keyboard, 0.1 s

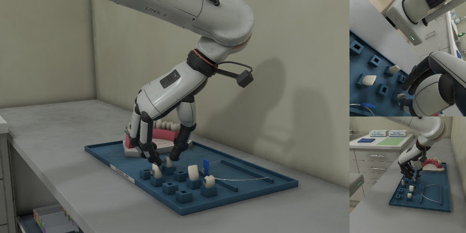R -24 251 902, -3 93 36, -96 8 -28, 18, tips 22 48 176, 30 87 178, 6 87 177, -18 86 172, -39 88 155. Base. Camera 1159, 0 19 98, 100 2 0

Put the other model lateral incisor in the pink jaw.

> x4 thumb 0 1 0 ring 0 -2 0 little 0 -2 0
